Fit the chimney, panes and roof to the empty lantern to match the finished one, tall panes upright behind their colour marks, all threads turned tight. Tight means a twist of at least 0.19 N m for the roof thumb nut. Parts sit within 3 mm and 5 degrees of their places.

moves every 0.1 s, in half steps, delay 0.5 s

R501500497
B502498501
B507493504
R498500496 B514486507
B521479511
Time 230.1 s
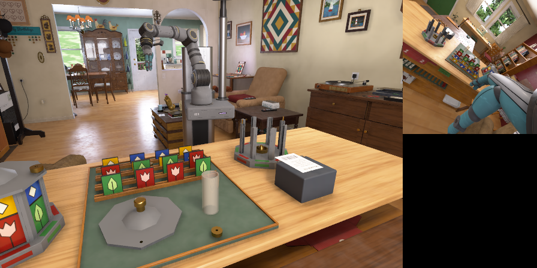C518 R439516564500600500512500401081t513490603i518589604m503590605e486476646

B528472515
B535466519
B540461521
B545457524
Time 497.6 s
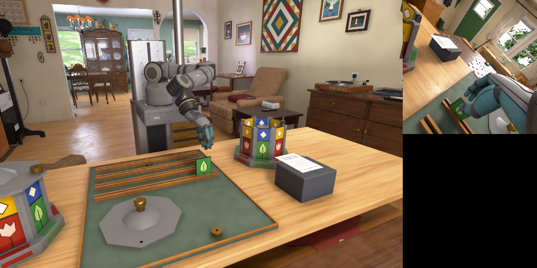C518 R507569427513599494554488417015t513525604i517553605m503553605e509519524

R519504580477462469500
R519506580475462468500e505518509
R519506580473464469500
R519508580471464470500
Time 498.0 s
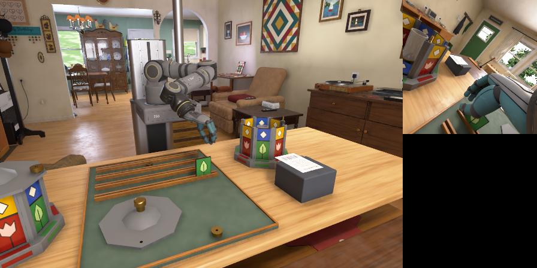C518 R510570440531595491567471432015t513525604i517553605m503553605e511518528

R521508577472466472500
R525512570473470473500
R534516557476474476500
R542522543479480481500
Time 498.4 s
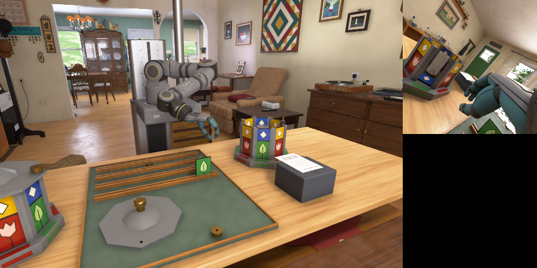C518 R514570452548587488573453451015t513525604i517553605m503553605e512518529

R554528526486486485500
R562534511491490491500e504520516
R564538498
R563536492
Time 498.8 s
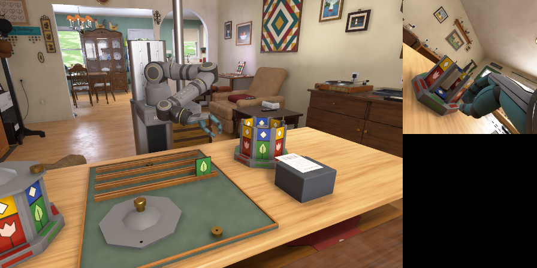C518 R518571464563576486571436472015t513525604i517553605m503553605e512522531

R552530491
R538522492
R522514495
hold
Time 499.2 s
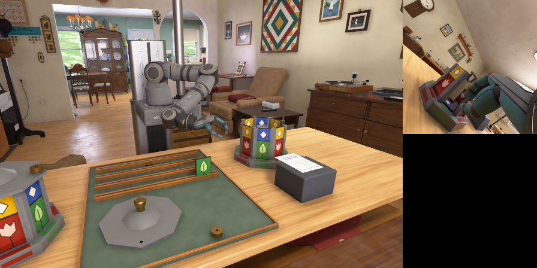C518 R525575470571569485567427485015t513525604i517553605m503553605e513524533

hold
hold
hold
R504504495
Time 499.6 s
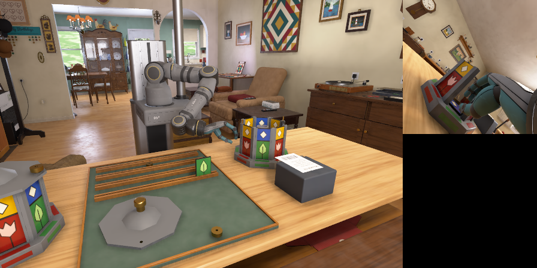C518 R534580469572568486567427487015t513525604i517553605m503553605e513526534

R510508493
R516512492
R520514490
R520514492
R519512493
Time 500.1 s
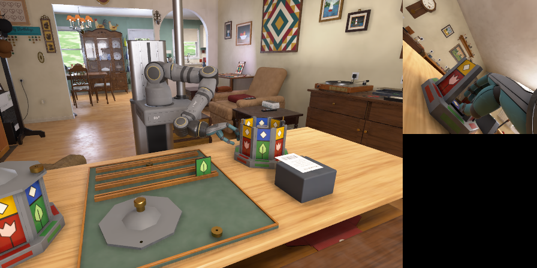C518 R536581469572568486567427487015t513525604i517553605m503553605e513526534

R515508494
R513506495
R512504496
R512504496
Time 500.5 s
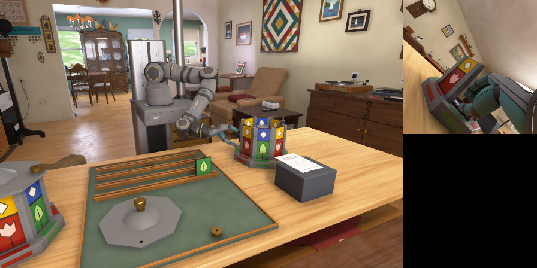C518 R538582468572568486567427487015t513525604i517553605m503553605e513527534

hold
hold
R502500499
hold
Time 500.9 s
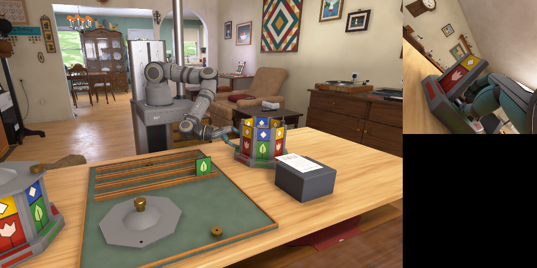C518 R541584467572568486567427487015t513525604i517553605m503553605e512527533

hold
hold
R502498499
R504500498
